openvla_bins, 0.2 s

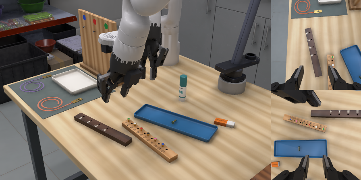R 38 -57 1021, -1 98 18, -81 -12 57, 30. L -54 8 907, -24 70 68, 80 -25 54, 53. Camera 592, -1 -88 -48

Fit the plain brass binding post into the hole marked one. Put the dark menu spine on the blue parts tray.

156 149 128 121 131 126 89 118 144 144 136 110 119 159
